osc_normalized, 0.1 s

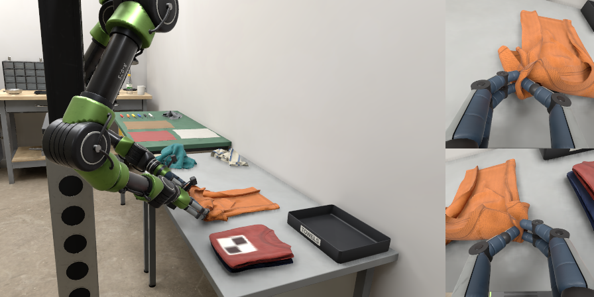R 291 -109 844, 79 6 -61, 0 -100 -9, 0, tips 0 -8 143, 12 9 145, -12 9 145. L 298 110 843, 79 -6 -62, 0 -100 9, 0, tips 0 9 143, 12 -8 145, -12 -8 146. Base. Camera -108 -1109 1372, 40 87 -27, 91 -41 5

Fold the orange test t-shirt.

[0.000, 0.001, -0.007, 0.031, 0.019, -0.001, 1.00, 0.000, 0.000, 0.000, 0.000, 0.000, 0.000, 0.000, 0.000, 0.000, -0.005, 0.002, -0.008, -0.028, 0.016, 0.000, 1.00, 0.000, 0.000, 0.000, 0.000, 0.000, 0.000, 0.000, 0.000, 0.000, 0.000, 0.000, 0.000]
